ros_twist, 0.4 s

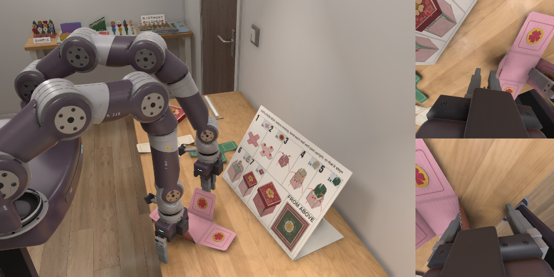R 368 -42 13, -1 0 -100, -64 -77 0, 93. L 499 116 78, 1 0 -100, -64 -77 -1, 20. Base. Camera 357 -742 835, 14 83 -55, 99 -17 -1

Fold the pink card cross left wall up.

right_twist: {linear: {x: 0.000, y: -0.001, z: 0.000}, angular: {x: 0.00, y: 0.00, z: 0.00}}
right_gripper: {position: 0.094}
left_twist: {linear: {x: -0.004, y: -0.007, z: 0.004}, angular: {x: 0.00, y: 0.00, z: 0.00}}
left_gripper: {position: 0.020}
cmd_vel: {linear: {x: 0.000, y: 0.000}, angular: {z: 0.000}}
